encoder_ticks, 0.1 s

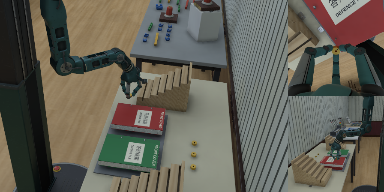R joints -40 -4 96 -9 -53 -166, 350 211 868, 0 0 -100, -88 -48 0, 19, tips 0 -18 151, 15 9 152, -14 8 152. Torso joints 832. Base. Camera 603 -1264 1900, -10 82 -57, 99 16 6
1591,2004,3141,1947,1441,161,19,0,-18,151,15,9,152,-14,8,152,832,0,0,2048

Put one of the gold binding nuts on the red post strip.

1595,2009,3104,1946,1473,162,4,0,-10,148,1,2,145,-1,3,145,832,0,0,2048
